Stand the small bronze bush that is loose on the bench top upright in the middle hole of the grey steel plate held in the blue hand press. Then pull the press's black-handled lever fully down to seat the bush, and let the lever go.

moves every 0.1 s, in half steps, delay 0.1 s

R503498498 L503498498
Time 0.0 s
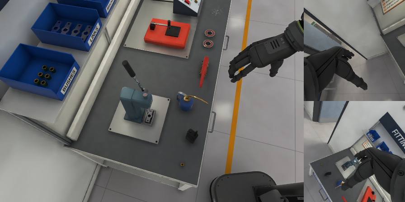C564 R560611321500600500400500492081t513490603i518589604m503590605r489590602l476588586e649588354 L521618233500600500600500508080t513510603i518411604m503411605r489410602l476412586e583565169

Rm500499500
Ri498500500m500484499r500491501l500498501
Ri496500500m500463488r500464495l502480506
Ri496500500m501453468r502446473l505455497
Ri497500500m502464463r502456456l506448473
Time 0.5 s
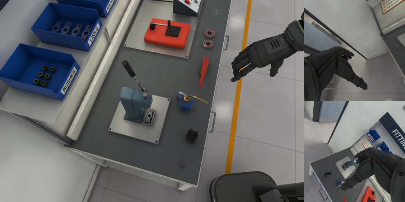C564 R560611321500600500400500492074t513490603i515589604m503562600r489566601l477576590e649588354 L521618233500600500600500508080t513510603i518411604m503411605r489410602l476412586e583565169

Rm501484473l504466460
Rm501496488
Rm500498494l500500488
Rm500499496r500501495l500501495
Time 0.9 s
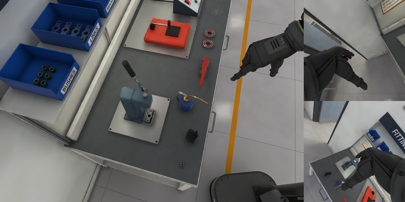C564 R560611321500600500400500492061t513489603i513589604m505537566r491533560l482532553e649588354 L521618233500600500600500508080t513510603i518411604m503411605r489410602l476412586e583565169

R494512494498502501500t500506501i500495501m500500497r500501496
R478534488494504502500t500511501i500489501
R459564481487508501500t500512501i500488501
R442588476481512503500t500513500i500487500
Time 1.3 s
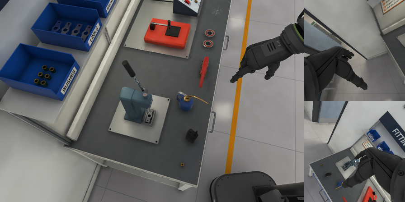C564 R558614320500600498400500493049t513497604i513581605m505537563r491534556l482533550e648588354 L521618233500600500600500508080t513510603i518411604m503411605r489410602l476412586e583565169

R431606471476514503500t500512500i500487500
R427616468476516503500t500513500i500488500
R429622467477518505500t500507500i500494500
R433626467477520505500t501517498i501485498m500500498r500500498l501500499
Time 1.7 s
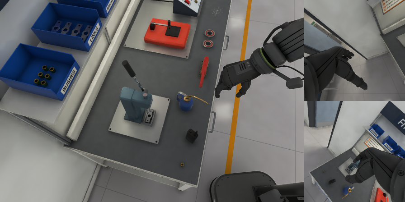C564 R547631316498599486400498501027t513512605i513565605m505537562r491534555l482533550e639589357 L521618234500600500600500508080t513510603i518411604m503411605r489410602l476412586e583565169

R440628465477520508500t500501500i500499500m501500500r501500500l501500500
R443630463477522508500t500504499i500494499m501500500r501500500
R447634462478524507500t499495501i499506501m500500501r500500501l500500501
R450634463478526507500
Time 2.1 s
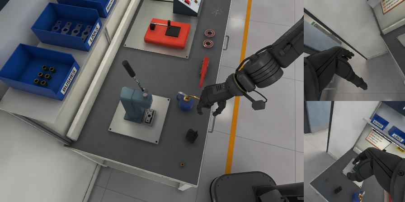C564 R536651311493597475401496512017t513518604i513559605m506537562r492534555l483533550e626595361 L521618233500600500600500508080t513510603i518411604m503411605r489410602l476412586e583565169

R455636463480528506500
R460638464481530507500
R466640462483532506500
R472640461484534508500
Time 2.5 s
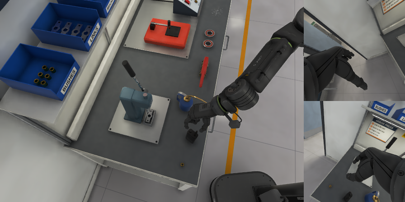C564 R528672306486593466404496527022t512515605i513564605m505537562r492534556l482533550e613617365 L521618234500600500600500508080t513510603i518411604m503411605r489410602l476412586e583565169

R477642460485536507500
R483644459487536506500
R488644460487538506500
R493646459489540505500
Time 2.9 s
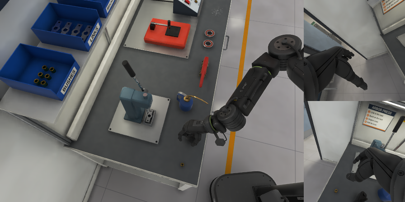C564 R524695300477589461411496545022t512515605i513564605m505537562r492534556l482533550e607642362 L521618233500600500600500508080t513510603i518411604m503411605r489410602l476412586e583565169

R500646460489542505500
R505646459491542504500e514636415
R512646459493542504500e519626407
R516646459493544504500e522616401
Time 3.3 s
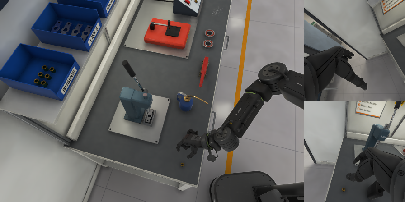C564 R523718294467586462422498563022t512515605i513564605m505537562r492534556l482533550e608666351 L521618233500600500600500508080t513510603i518411604m503411605r489410602l476412586e583565169

R521644458495544503500e525606394
R525640460495544503500e524594389
R527624464497540502500
R525602469498534501500
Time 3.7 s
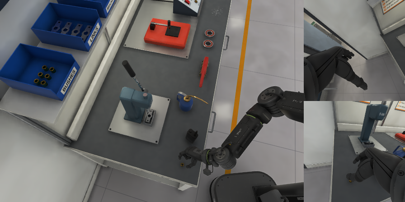C564 R525740288457584468439499579022t512515605i513564605m505537562r492534556l482533550e611683335 L521618233500600500600500508080t513510603i518411604m503411605r489410602l476412586e583565169

R518570476498524501500
R513540487500514500500
hold
hold
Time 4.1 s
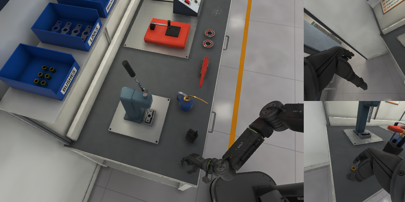C564 R527751285453584473450500586022t512515605i513564605m505537562r492534556l482533550e614690323 L521618233500600500600500508080t513510603i518411604m503411605r489410602l476412586e583565169

R502500499
hold
hold
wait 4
R494508513t500504500i500496500
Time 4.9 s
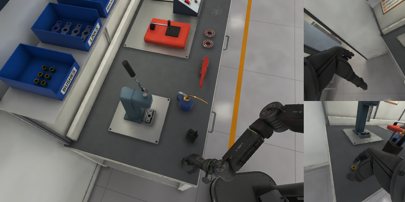C564 R527752285453584473450500587022t512515605i513564605m505537562r492534556l482533550e614691323 L521618233500600500600500508080t513510603i518411604m503411605r489410602l476412586e583565169

R487520528t500506499i500496499
R486530530t500507499i500495499m500500498r500500498l500500498
R489532524t500502500i500499500m499500500r500500499l501500500
R494532513t500503500i500497500m500500499r500500499l500500499
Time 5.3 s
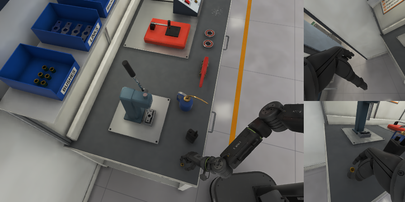C564 R525755288453584473450500587014t512521604i513559605m505537561r492534555l482533549e613690323 L521618233500600500600500508080t513510603i518411604m503411605r489410602l476412586e583565169

R496530505t500498500i500500501m500500501r500500501l500500501
R501522502t500498500
R502512499i500501500
hold
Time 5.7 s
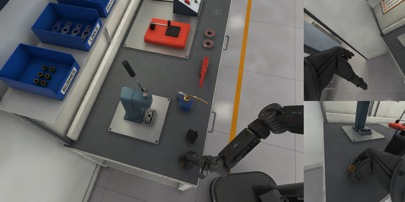C564 R525760289453584473450500587016t512520604i513560606m505536562r492534555l482533550e612691321 L521618233500600500600500508080t513510603i518411604m503411605r489410602l476412586e583565169

Rt500502500i500496500
Rt500505500i500495500
hold
Rt500504500i500494500
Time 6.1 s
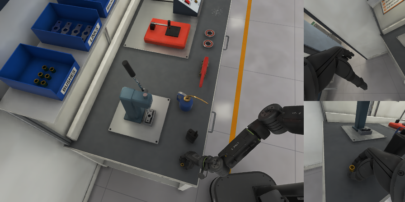C564 R525760289453584473450500587011t512522604i513556606m505537562r492534555l482533550e612691321 L521618233500600500600500508080t513510603i518411604m503411605r489410602l476412586e583565169

Rt500504500i500495500
Ri500495500
Rt500504500i500494500
Rt500502499i500496499
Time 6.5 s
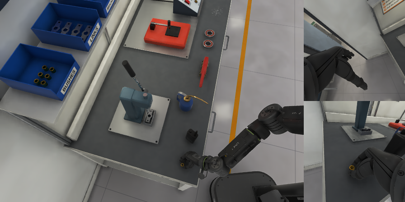C564 R525760289453584473450500587006t513526605i513551606m505537562r492534555l482533550e612691321 L521618233500600500600500508080t513510603i518411604m503411605r489410602l476412586e583565169

Rt501504499i501495498m500500498r500500498l500500499
Rt500506498i501494498m500500497l500500498
Rt501508499r500500497
Rt500507499m500500497l501500498
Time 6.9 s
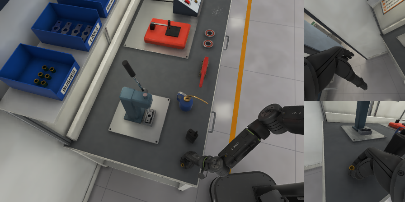C564 R525760289453584473450500587005t513526604i513550606m505537560r492534553l482533548e612691321 L521618233500600500600500508080t513510603i518411604m503411605r489410602l476412586e583565169

hold
hold
R499470503i501493498r500501499l500501499e495490518
R497438507e496482534
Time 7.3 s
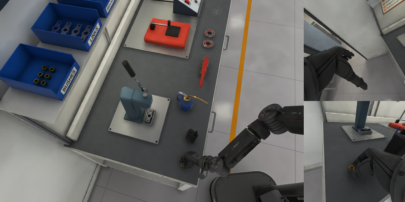C564 R525760289453584473450500587005t513527605i513550606m505537558r492534552l483533547e612691321 L521618233500600500600500508080t513510603i518411604m503411605r489410602l476412586e583565169

R490402521e497470554
R485380536e496462567
R480366551e493452574
R477362557500500500500e488446574
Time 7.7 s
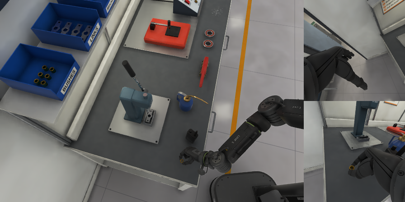C564 R523745293453584473450500587005t512526605i513550606m505537558r492535551l482534546e612688328 L521618233500600500600500508080t513510603i518411604m503411605r489410602l476412586e583565169

R475360561e484440572
R473360562e480436570
R473362565e479430568
R470372572e481428562
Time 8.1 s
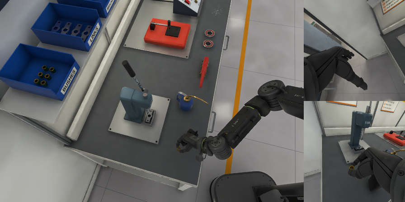C564 R519724303453584473451500587005t512526605i513550606m505537558r492535551l482534546e610678340 L521618233500600500600500508080t513510603i518411604m503411605r489410602l476412586e583565169

R462410589500502500500e486432556
R454454606e490442544
R450510615e494462528
R450550618e495484510
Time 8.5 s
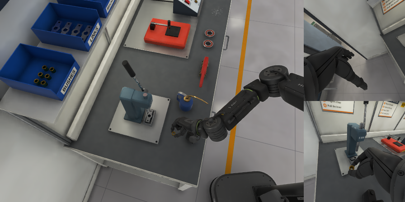C564 R512711318453584473451500587005t512526605i513550606m505537558r492535551l482534546e608668349 L521618233500600500600500508080t513510603i518411604m503411605r489410602l476412586e583565169

R452578614e490502495
R453590611501502502500e482516483
R449596606
R446600601
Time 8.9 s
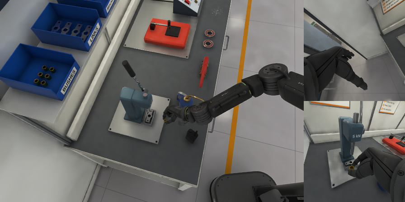C564 R504722336453584473451501587005t512526605i513550606m505537558r492535551l482534546e607666350 L521618234500600500600500508080t513510603i518411604m503411605r489410602l476412586e583565169

R441602590
R439600579
R445586559
R455568541
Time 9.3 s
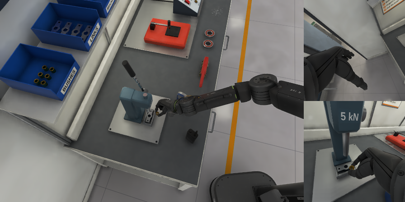C564 R494738351452584473452501588005t512526605i513550606m505537558r492535551l482534546e598671343 L521618234500600500600500508080t513510603i518411604m503411605r489410602l476412586e583565169

R472542523
hold
hold
hold
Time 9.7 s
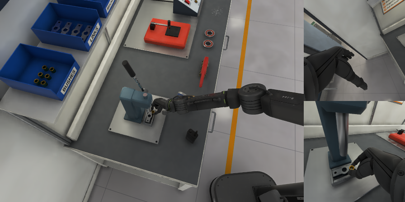C564 R489745355452584474452500588005t512526605i513550606m505537558r492535551l482534546e588673334 L521618233500600500600500508080t513510603i518411604m503411605r489410602l476412586e583565169

hold
hold
R502498496
L502500496
R504496495
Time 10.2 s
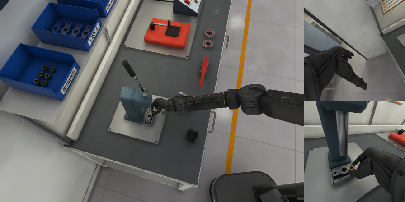C564 R489745355452584474452500588005t512526605i513550606m505537558r492535551l482534546e587673334 L521618234500600500600500508080t513510603i518411604m503411605r489410602l476412586e583565169

R506496494t502507498i501494498
hold
hold
hold
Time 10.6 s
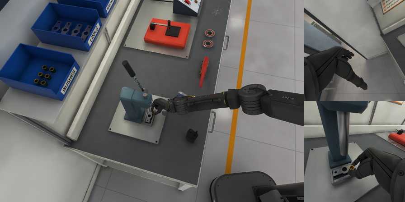C564 R490745355452584474452500588005t513527605i513550606m505537558r492535551l482534546e588673334 L521618233500600500600500508080t513510603i518411604m503411605r489410602l476412586e583565169

hold
R489500490
R478502484
R471506481
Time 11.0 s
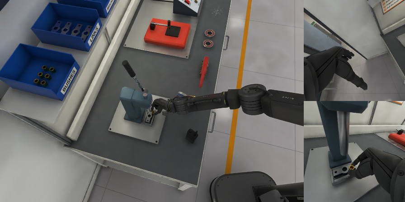C564 R489745355452584474452500588004t513527605i513550606m505537558r492535551l482534546e587673334 L521618233500600500600500508080t513510603i518411604m503411605r489410602l476412586e583565169

R472508482
R482510487t500506498
R493508493
R500504496
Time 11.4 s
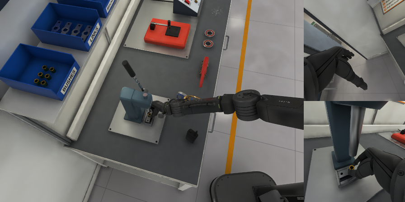C564 R485747352452584474452500588005t513527605i513550606m505537558r492535551l482534546e580673327 L521618233500600500600500508080t513510603i518411604m503411605r489410602l476412586e583565169

R503502498
hold
hold
hold
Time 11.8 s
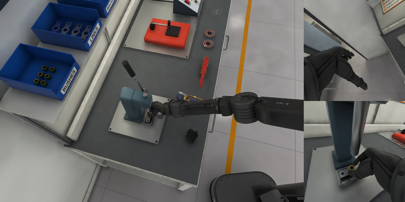C564 R484748352452584474452500588005t513526604i513550606m505537558r492535551l482534546e578673325 L521618233500600500600500508080t513510603i518411604m503411605r489410602l476412586e583565169

hold
Rt500503499i501497499
Rt500501500i500499500
Rt500499500i500501500
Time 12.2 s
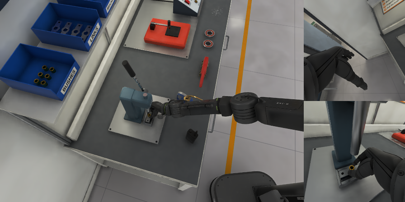C564 R484748352452584474452500588005t513526604i513550606m505537558r492535551l482534546e578673325 L521618233500600500600500508080t513510603i518411604m503411605r489410602l476412586e583565169

Rt500498500i499502500
Rt500498500i499502500
Rt500497500i499503500
Rt500495500i500507500m500500502r500500501l500500501
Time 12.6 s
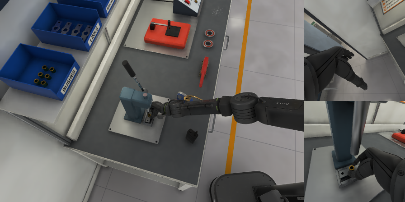C564 R484748352452584474452500588008t513524605i513552606m505537558r492535551l482534546e578673325 L521618233500600500600500508080t513510603i518411604m503411605r489410602l476412586e583565169

Rt500497500r500500502l500499502
Ri500504500l500499502
Rm500500502r500500502l500499502
hold
Rm500500502r500500502l500500501
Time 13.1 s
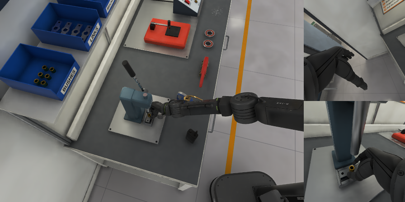C564 R484748352452584474452500588015t513520605i513558606m505537561r492534554l482533549e578673325 L521618233500600500600500508080t513510603i518411604m503411605r489410602l476412586e583565169

R513492501t500496500i500504500
R531486511t500493500i500507500r500499501
R557476518t500493500m500500501
R581460522e607494596
R590448518
